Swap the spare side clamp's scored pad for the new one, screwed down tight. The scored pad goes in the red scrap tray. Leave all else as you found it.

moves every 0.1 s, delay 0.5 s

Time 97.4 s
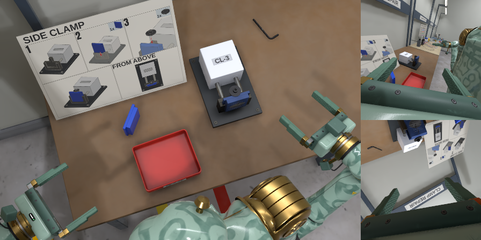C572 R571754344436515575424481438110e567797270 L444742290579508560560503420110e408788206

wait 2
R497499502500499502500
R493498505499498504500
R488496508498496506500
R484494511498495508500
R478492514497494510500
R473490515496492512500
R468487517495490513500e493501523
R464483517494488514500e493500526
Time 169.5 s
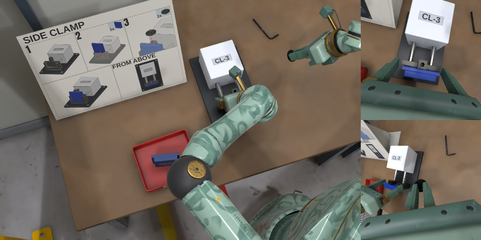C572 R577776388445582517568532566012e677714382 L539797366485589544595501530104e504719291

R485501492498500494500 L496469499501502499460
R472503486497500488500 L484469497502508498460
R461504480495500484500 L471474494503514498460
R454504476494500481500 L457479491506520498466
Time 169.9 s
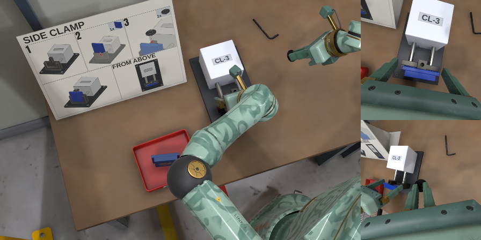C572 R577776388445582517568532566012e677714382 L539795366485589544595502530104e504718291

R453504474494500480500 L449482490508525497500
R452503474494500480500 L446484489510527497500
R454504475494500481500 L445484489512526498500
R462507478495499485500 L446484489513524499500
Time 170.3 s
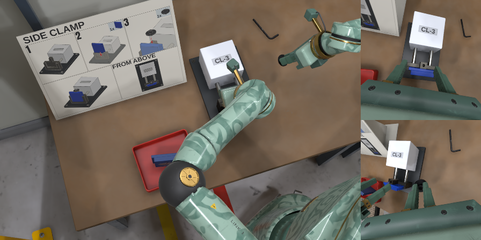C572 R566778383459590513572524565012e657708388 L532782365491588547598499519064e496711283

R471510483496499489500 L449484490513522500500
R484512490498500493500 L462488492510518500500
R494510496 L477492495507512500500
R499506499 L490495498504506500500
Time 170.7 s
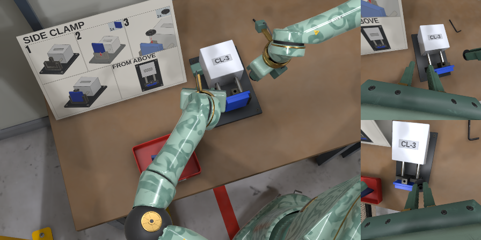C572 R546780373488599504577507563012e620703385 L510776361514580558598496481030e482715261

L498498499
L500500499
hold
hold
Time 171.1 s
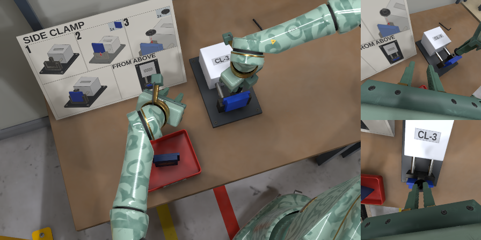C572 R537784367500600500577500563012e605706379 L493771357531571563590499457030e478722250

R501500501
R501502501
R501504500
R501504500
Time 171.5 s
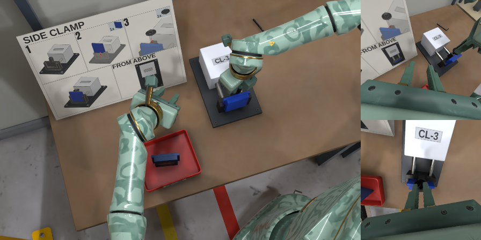C572 R537785367500600500577500563012e605706379 L492770357532570563589500455030e478723250

R500505500
R500505500
R500505500
R501505500
R501504499
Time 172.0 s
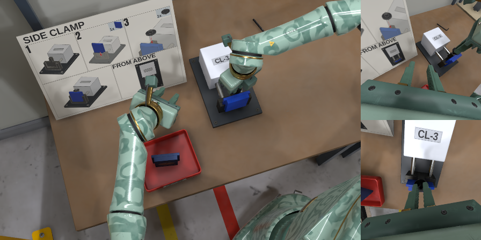C572 R538786368500600500577500563012e605707379 L492770357532571563589500455030e478723250

R500499500
hold
hold
hold
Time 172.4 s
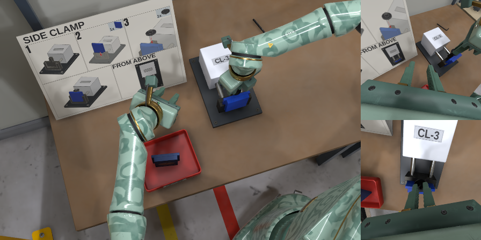C572 R537789368500600500577500563012e605709379 L492770357532571563589500455030e478723250

hold
hold
R501500500500524500500
R501500500500549500500
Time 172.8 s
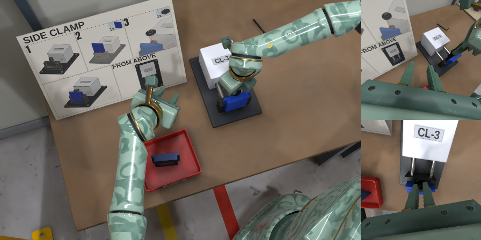C572 R537789368500600500577500563011e604709379 L492770357532571563589500455030e478723250

R501500500500559500500
R500500500500559500500
R500500500500560500500
R500500500500560501500
R500500500500560501500
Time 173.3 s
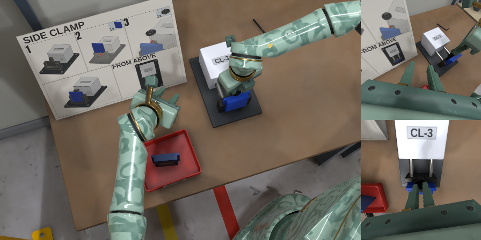C572 R538789368500600500594500533010e605709379 L492770357532570563589500455030e478723250

R500500500501559500500
R500500500501560500500
R500500500500560500500
R500500500500560501500
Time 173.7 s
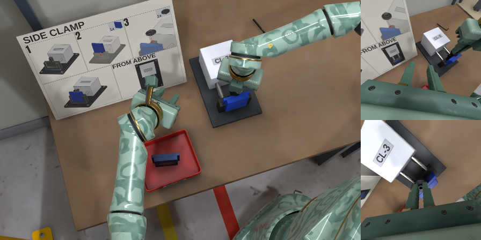C572 R538789368500600500585500448010e605711380 L492770357532571563589500455030e478723250

R500500500501560501500
R500500500501560500500
R500500501500560500500
R500500501500560500500
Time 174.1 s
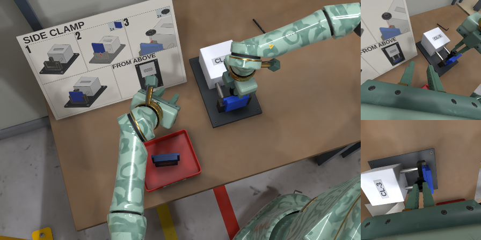C572 R538789368501600500514500401010e606714380 L492770357532570563589500455030e478723250

R500500501500560500500
R500500501500560500500
R500500501501559500500
R500500501501560500500
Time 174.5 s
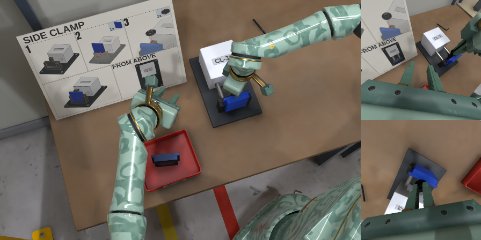C572 R538789368500600500433500426010e607717381 L492770357532570563589500455030e478723250

R500500501500560500500
R500500501500560500500
R501500501500555500500
R501500501500536500500
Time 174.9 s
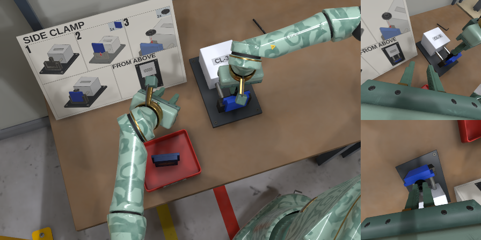C572 R538789367500600500400500505010e607720382 L492770357532570563589500455030e478723250

hold
hold
hold
R501499500500500500500
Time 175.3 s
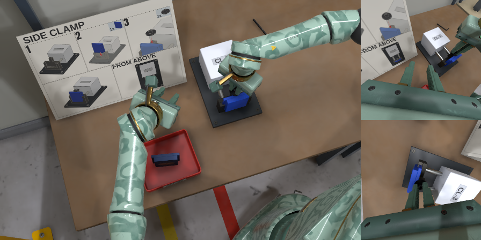C572 R537789368500600499439500579010e608724382 L492770357532570563589500455030e478723250

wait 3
R501500500500475500510
R501500501500449500500
R501500500500439500500
R500500499500439500500
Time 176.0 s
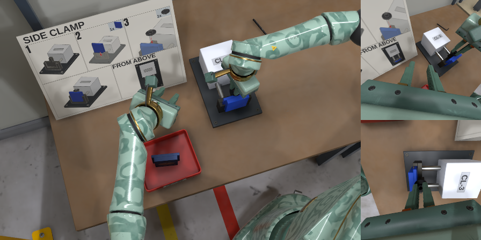C572 R537789368500600499449500586010e608725382 L492770357532570563589500455030e478723250

R500499499500439500500
R500499500500439500500
R500499500500438500500
R501500499500439500500
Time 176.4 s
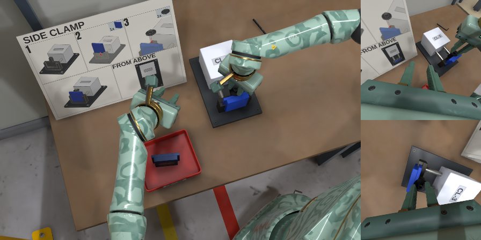C572 R538789368500600499410500544020e608722382 L492770357532571563589500455030e478723250

R500499499500439501500
R500499499500439500500
R501499500500439500500
R500499500500439500500
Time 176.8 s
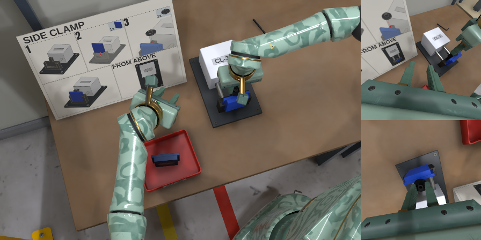C572 R537789368501600500410500457020e607718381 L492770357532571563589500455030e478723250

R500500500500439500500
R500499500500439500500
R501499499500439500500
R501499499500439500500
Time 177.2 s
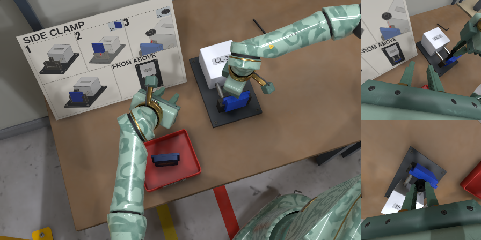C572 R537789368500600500478500403020e606715381 L492770357532571563589500455030e478723250

R500500500500440500500
R500500500499440499500
R500499500500439499500
R500499499500439500500
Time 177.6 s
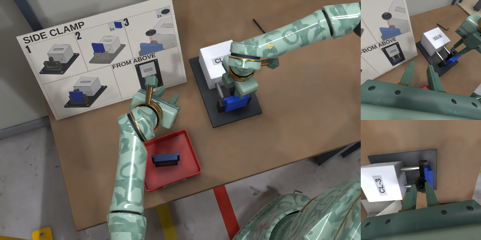C572 R537789368500600501563500422020e605712380 L492770357532571563589500455030e478723250

R500499499500439500500
R501500500500448500479
R501499500500489500500
R500499500500534500500
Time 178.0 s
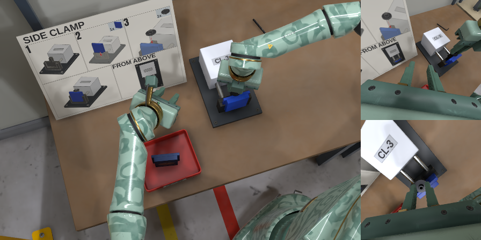C572 R537789368500600500600500501020e604710379 L492770357532571563589500455030e478723250

R500499499500557500500
R500499499500561500500
R500499499500561500500
R499499499500561501500
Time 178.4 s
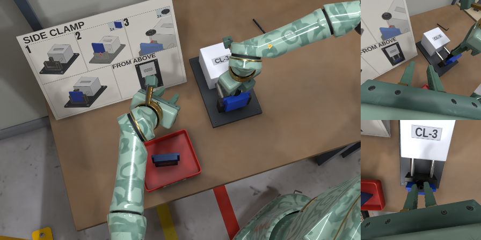C572 R537789368500600500582500557012e604709379 L492770357532571563589500455030e478723250

R499499499500561501500
R499499499500561501500
R499499499500561501500
R499499499501561501500
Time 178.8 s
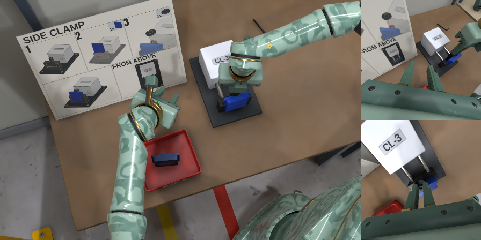C572 R538789368501600500597499475012e605710379 L492770357532571563589500455030e478723250

R499499500501561500500
R499499500500561500500
R499500500500561501500
R499500500501560501500
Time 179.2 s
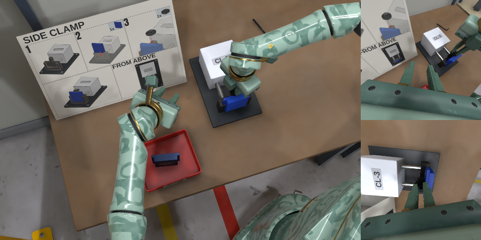C572 R538789368501600500541499409012e605713380 L492770357532571563589500455030e478723250

R499500500501560501500
R499500500500561500500
R499500500500561500500
R499500500501561500500
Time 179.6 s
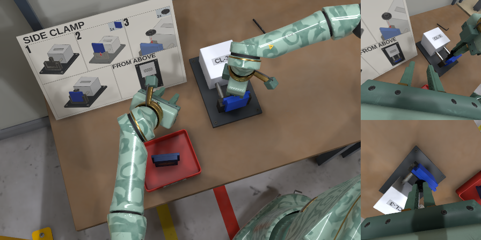C572 R538789368501600499453500412012e606716381 L492770357532571563589500455030e478723250

R499500500501561500500
R499500500500560501500
R500500500500561501500
R500500500500557500500
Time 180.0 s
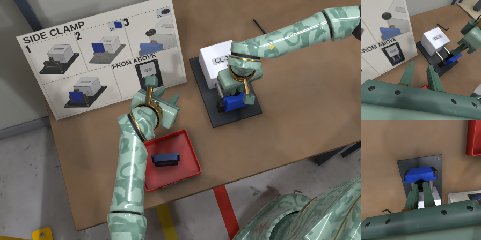C572 R538789367500600499402500481012e607719381 L492770357532571563589500455030e478723250

R500500500500536500500
R500500500500514500500
hold
hold
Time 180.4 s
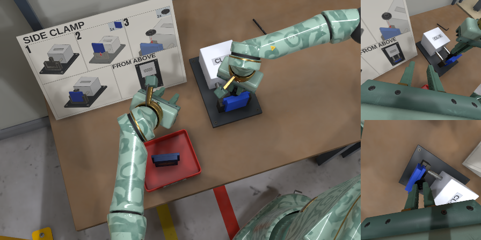C572 R537789368500600500424500565012e608723382 L492770357532571563589500455030e478723250

R500500500500475500510
R500500500500450500508
R500499500500439500500
R500499499500439500500
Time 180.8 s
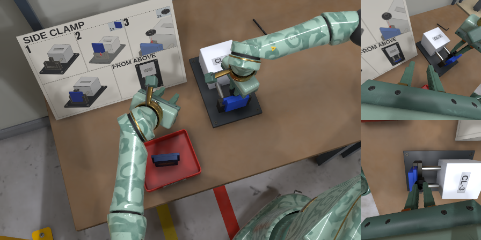C572 R537789368500600500449500586012e608725382 L492770357532571563589500455030e478723250

R501499499500439500500
R501499500500439500500
R500499500500439500500
R500499500500439500500
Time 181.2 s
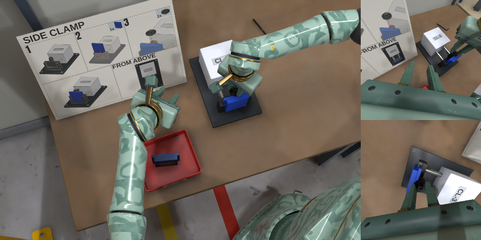C572 R537789368500600500410500544020e607722382 L492770357532571563589500455030e478723250

R501499499500439500500
R501500499499439500500
R500499500499439500500
R500499500500439500500
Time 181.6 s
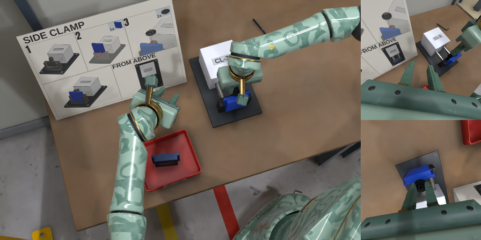C572 R537789368500600500410500457020e606718381 L492770357532571563589500455030e478723250

R500499500500440500500
R500500500500440500500
R501500499500439500500
R501499499500439500500
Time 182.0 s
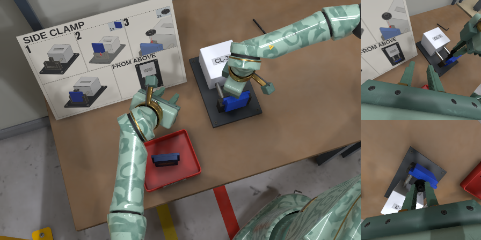C572 R537789368500600500478500402020e606715381 L492770357532571563589500455030e478723250

R500499500500440500500
R500499500500439500500
R500500500500439500500
R500499500500439499500
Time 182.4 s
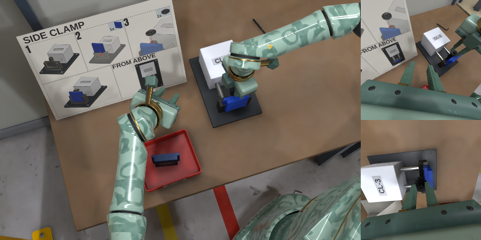C572 R537789368500600501563500422020e605712380 L492770357532571563589500455030e478723250

R500499500500439499500
R501499499499447500480
R501500499500489500500
R501500500500534500500
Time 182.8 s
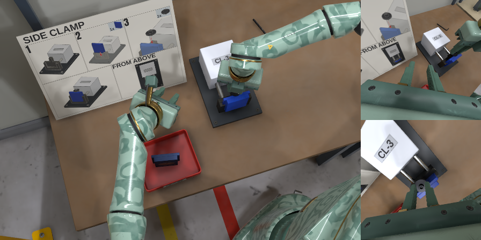C572 R537789368500600500600500500020e605710379 L492770357532571563589500455030e478723250

R500500499500557500500
R500500499500561500500
R500500499500561500500
R499500499500561500500
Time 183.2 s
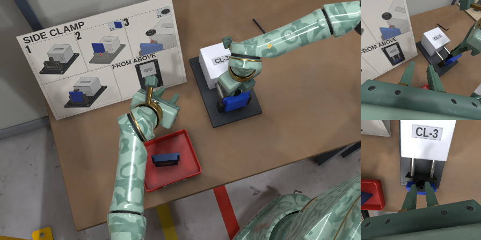C572 R538789368500600500582500557011e604709379 L492770357532571563589500455030e478723250

R499500499500561501500
R499500499500560501500
R499500499500560501500
R499500500500561500500
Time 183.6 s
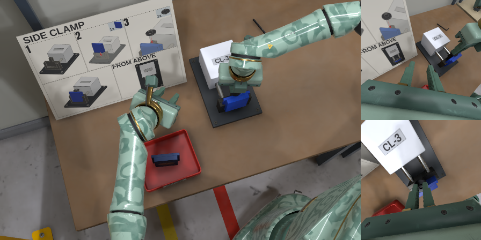C572 R538789368500600500597500475010e605710379 L492770357532571563589500455030e478723250

R499500500500561500500
R499500500501561501500
R499500500501561501500
R499500500500561500500
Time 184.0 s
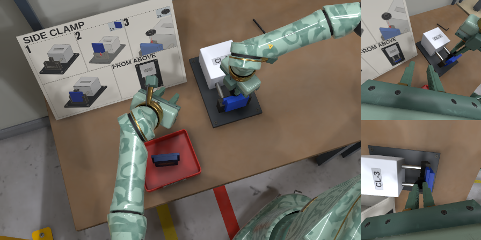C572 R538789368500600500541500409010e605713380 L492770357532571563589500455030e478723250

R499500500500561500500
R499500500501561500500
R499501500501561500500
R499501500501560501500
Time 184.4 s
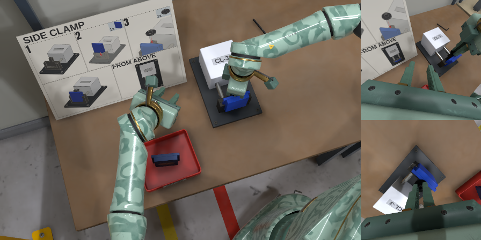C572 R538789368500600500454500411010e606715381 L492770357532571563589500455030e478723250

R499501500500561501500
R499501500500561500500
R500501500500561500500
R500501500500556500500
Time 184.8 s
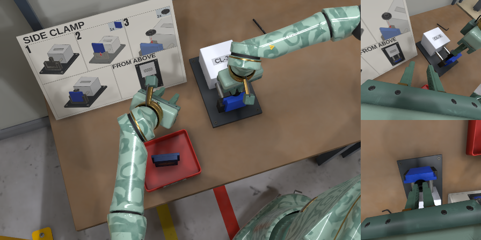C572 R538789368501600500402501481010e606718381 L492770357532571563589500455030e478723250

R500501500500536500500
hold
R500501500500502500500
hold
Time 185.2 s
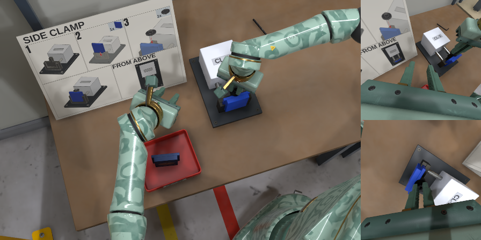C572 R537789368500600500424500565010e607722382 L492770357532571563589500455030e478723250

R500501500500496500510
R500501500500475500500
R500500500500452500500
R500499499500441501500
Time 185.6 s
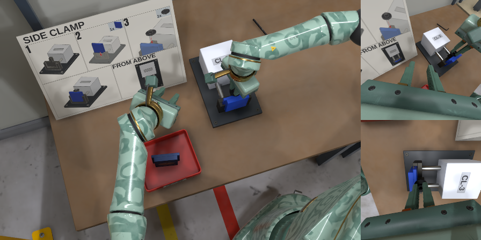C572 R537789368500600500449500586010e608724382 L492770357532571563589500455030e478723250

R501499499500439500500
R501499500500439500500
R500499500500439500500
R500499499500439500500
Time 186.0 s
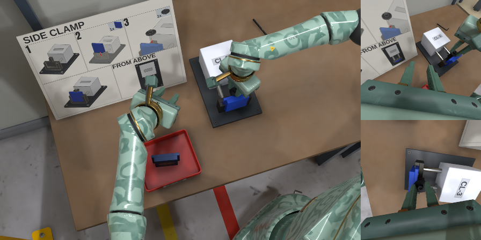C572 R537790368500600500422500563020e607723382 L492770357532571563589500455030e478723250

R500499500500439500500
R500499500500439500500
R501500500500439500500
R500499500500439500500
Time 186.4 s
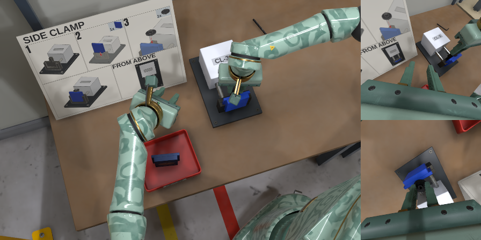C572 R537790368500600500402500478020e607719381 L492770357532571563589500455030e478723250

R501499500500439500500
R500499499500439500500
R501500499500439500500
R500500500500439499500
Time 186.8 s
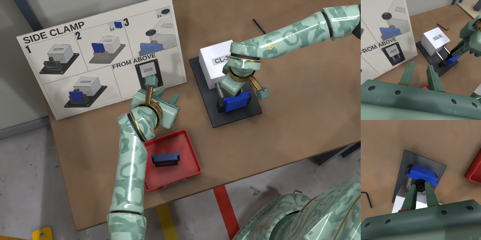C572 R537790368500600500457500410020e606715381 L492770357532571563589500455030e478723250

R500499500500439499500
R500499499499439500500
R501499500499439500500
R501499500500440500500
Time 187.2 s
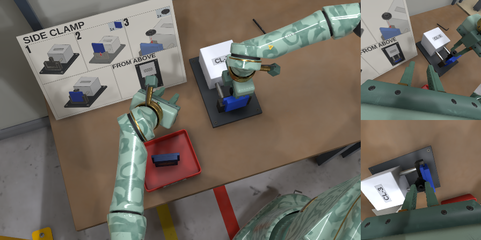C572 R537790368500600500544500410020e605713380 L492770357532571563589500455030e478723250

R500499500500439500500
R500500499500439500500
R500500500500447500479
R501499500500490500500
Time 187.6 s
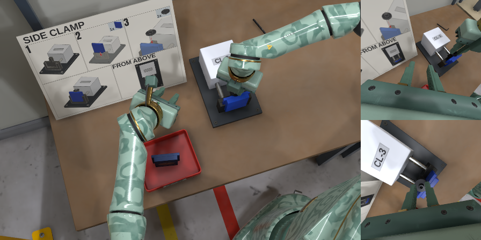C572 R537790368500600500598500478020e605710379 L492770357532571563589500455030e478723250

R501499500500535500500
R501500499500556500500
R500500500500560500500
R500500500500561500500
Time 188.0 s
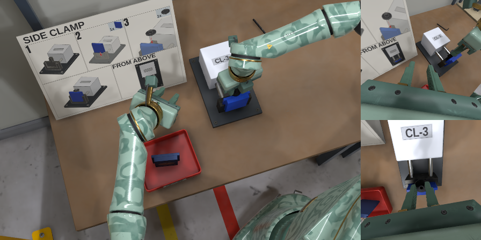C572 R537790368500600500580500560020e604709379 L492770357532571563589500455030e478723250

R499500500500561500500
R499500500501561500500
R499500500501561501500
R499500500501561501500
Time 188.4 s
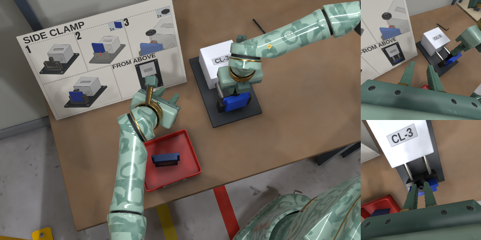C572 R538790368500600500600500498011e604710379 L492770357532571563589500455030e478723250

R499500500500561501500
R499500500500561501500
R499500500501561501500
R499500500501561500500
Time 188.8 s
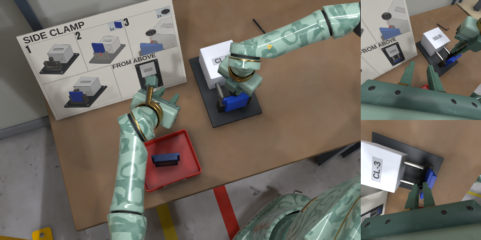C572 R538790368501600500560500420011e605712380 L492770357532571563589500455030e478723250

R499500500500561500500
R499500500500561501500
R499500500501561501500
R499500500501560501500
